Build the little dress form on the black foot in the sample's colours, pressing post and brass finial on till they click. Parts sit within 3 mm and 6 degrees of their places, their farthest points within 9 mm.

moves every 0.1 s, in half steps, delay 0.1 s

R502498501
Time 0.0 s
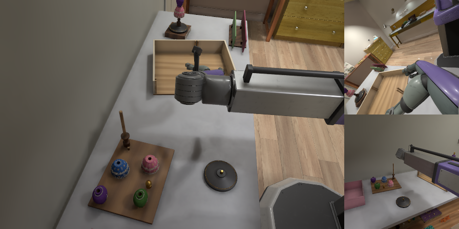C549 R532623409480538591596526510093t515490622i521603619m504605623r487605619l472601598e540600357

hold
Ri501500500r500493502l500498501
Ri502500500m501500500r500464501l501481507
Rm502500500r501442485l504457503
Rm502500500r503441464l509441481
Ri501500500r504464462l509453467
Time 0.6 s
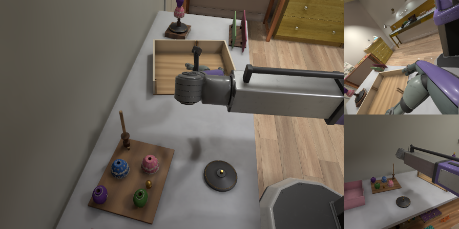C549 R532623409480538591596526510093t515490622i523603619m505605623r487568620l473580605e540600357

Rr503486473l506477474
Rr501498490l503494488
Rr500499495l502498494
R499498507502496501500t500504500i500497501m500496500r500499497
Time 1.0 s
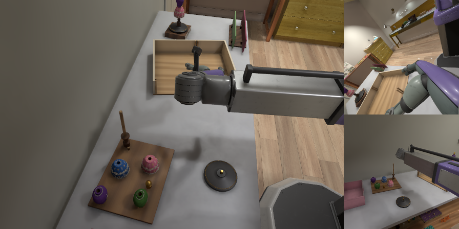C549 R532623409480538591596526510093t515490622i524603619m506605623r491533581l481533575e540600357

R496496517505492504500t500507500i500494502m500493500
R490492531508484506500t500510500i500491503m500490500
R481488544511476509500t500511500i500492502m500489500
R474484552514470512500t500511500i500492502m500489500
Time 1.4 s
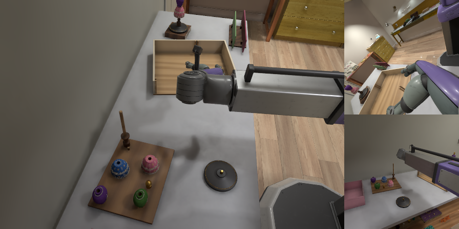C549 R531623412474535590595527516085t515497622i524597621m506598623r491532578l481532571e542601359

R470480553517466511500t500511500i500491501m500489500
R468476549517464511500t500509500i500490501m500490500
R467474545516462509500t500507500i500489500m500489500
R463474540518462507500t500506500i500489500m500489500
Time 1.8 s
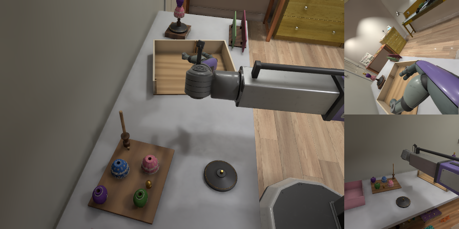C549 R524619422453523585587531539059t515510622i524586623m506584623r491532578l481532571e547602364

R463474534518462507500t500505500i500490500m500493500
R462472526517462504500t500506500i500495500m500495500
R463472521517462501500t500507500i500495500m500496500
R462474517517462501500t500499500i500498500m500499500
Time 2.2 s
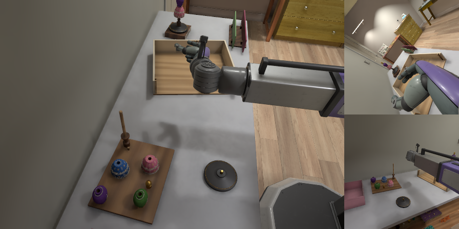C549 R514613429430510570570528566039t515519622i524573623m506573623r491532578l481532571e554603370

R461476512517462501500t500505498i499493499m500494498r500499498l501500498
R462478507517462501500t500501500i500499500m500499500r500499500l501501500
R463478500517462499500t500504500
R464482496517462496500t500508499i500497500m500497500r500500499l501500499
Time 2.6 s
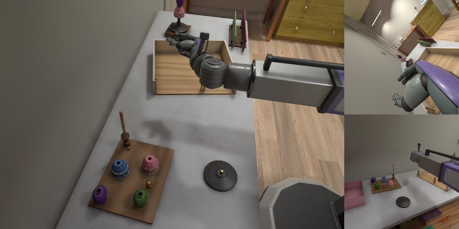C549 R505608430414503551551519584032t515522622i523569623m506569622r492531578l482532570e559604375

R464484493517462496500t500501500i500501500m500501500r500500499l501500500
R465488489517462496500t500500501
R466490484516462493500t500498501l500500501
R469494481516462493500
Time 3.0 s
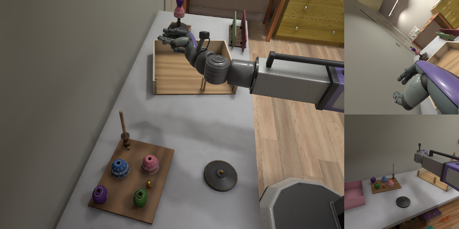C549 R497606427404501528528508596030t515525622i524570623m506570623r492531578l482532570e562605381

R471498478515462492500
R473502477515462492500
R475506476515464489500
R478510473515464489500
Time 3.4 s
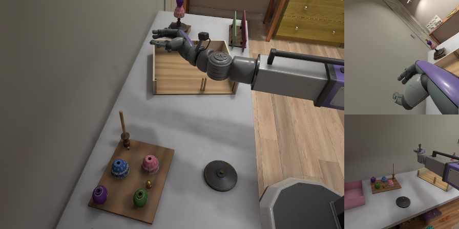C549 R490606422400506503503496600031t515525622i524570623m506570623r492531578l482532570e564606386

R482514472513464488500
R485518471513464488500
R488520471514464486500
R489526472513464485500
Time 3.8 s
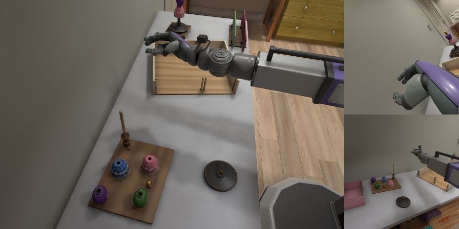C549 R486609416402514482481489598031t515525622i524570623m506571623r492531578l482532570e565607390

R494530474511464483500
R496534473510464482500
R501534474510466482500
R505536475510466482500
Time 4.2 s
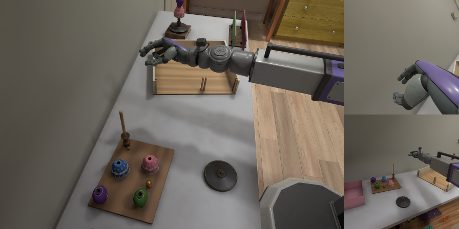C549 R485617408413528459453484587031t515525622i524570623m506571623r492531578l482532570e565609397

R509538477510466482500
R513540479508466481500
R517542483508468481500
R520544486507468480500
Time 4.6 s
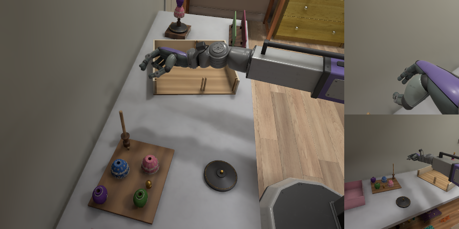C549 R487624404427540444435486575031t515525622i524570623m506571623r492531578l482532570e565610402

R522544487507468480500
R526542491505470478500
R528540492504470480500
R525532495504476483500
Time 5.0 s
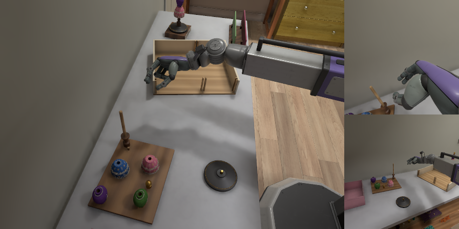C549 R491634400447552433419493558031t515525622i524570623m506571623r492531578l482532570e564611408

R520524498503482487500
R513514500502490491500
R506504500
hold
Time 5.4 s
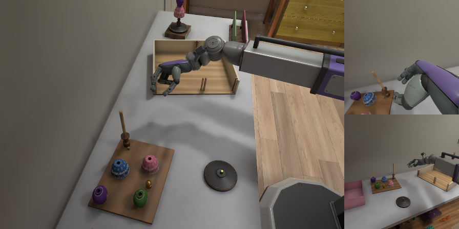C549 R496640400461557428412500547031t515525622i524570623m506571623r492531578l482532570e563612413

hold
hold
hold
hold
R503496500
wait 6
R492508494
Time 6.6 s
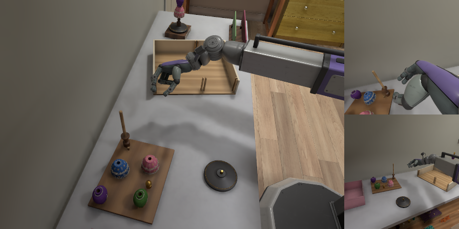C549 R496640399462558428412500547031t515525622i524570623m506571623r492531578l482532570e563612413

R479520485
R464538472
R452552464
R444564458
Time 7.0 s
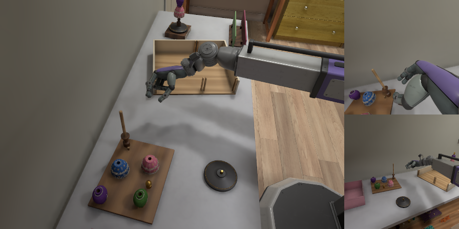C549 R491645396462558428412500547031t515525622i524570623m506571623r492531578l482532570e559615410

R438568455
R438566455
R446560459
R458546466
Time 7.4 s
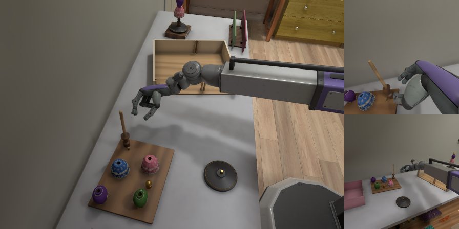C549 R477661385462558428412500547031t515525622i524570623m506571623r492531578l482532570e544630402

R473530479
R486514488
hold
hold
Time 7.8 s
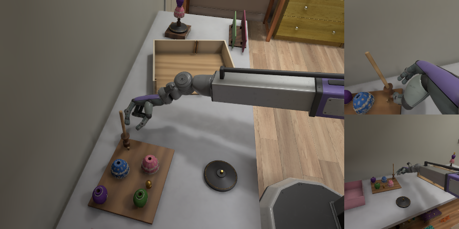C549 R473665382462558428412500547031t515525622i524570623m506571623r492531578l482532570e541634399

hold
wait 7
R497508492
R490518481
R482530469
